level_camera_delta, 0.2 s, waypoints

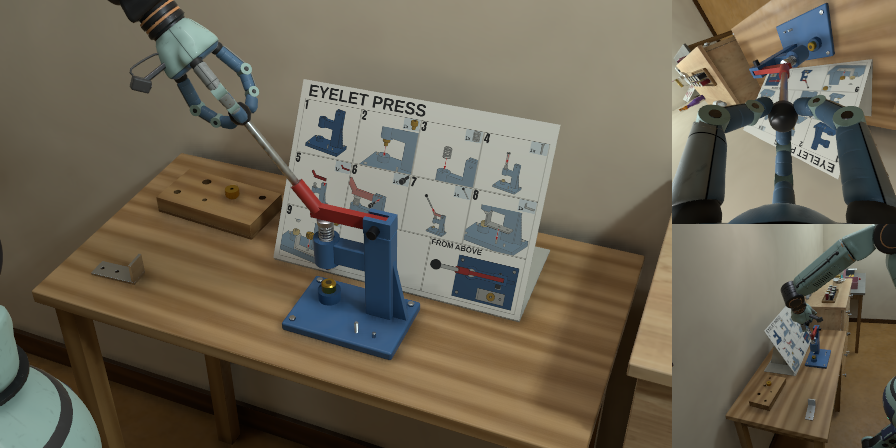R -163 649 1170, 59 76 -28, -12 42 90, 24, tips 0 -21 146, 17 10 146, -17 9 146. Base. Camera 1748, -2 59 81, 100 4 0

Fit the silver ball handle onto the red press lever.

R502504498500500500485t500515493i482489490m518488489
